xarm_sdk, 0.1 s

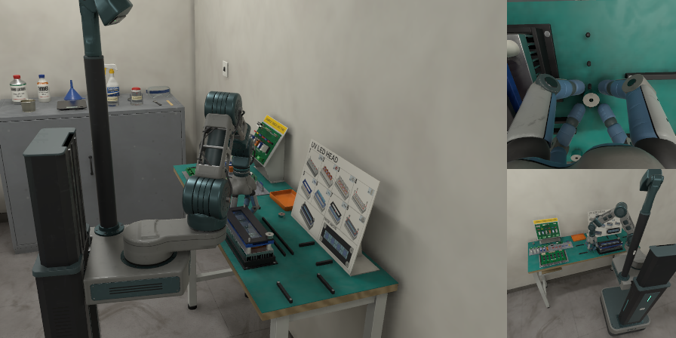R 386 336 18, 0 0 -100, 61 79 0, 36, tips 0 -27 158, 27 0 158, 0 28 157, -28 0 157. Base. Camera 92 -1200 792, 20 91 -36, 98 -20 3
arm.set_servo_cartesian([385.7, 336.4, 17.8, 179.9, -0.2, 142.6])
arm.set_gripper_position(193)
arm.move_thumb(0.0, -27.4, 157.5)
arm.move_index(27.3, 0.0, 157.7)
arm.move_middle(0.0, 28.0, 157.1)
arm.move_ring(-27.8, 0.0, 157.3)
base.move(0.0, 0.0, 0.0)

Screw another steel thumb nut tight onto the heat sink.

arm.set_servo_cartesian([385.4, 335.8, 16.8, 179.8, -0.1, 142.5])
arm.set_gripper_position(161)
arm.move_thumb(0.0, -22.3, 157.5)
arm.move_index(22.2, 0.0, 157.6)
arm.move_middle(0.0, 24.0, 157.1)
arm.move_ring(-22.8, 0.0, 157.3)
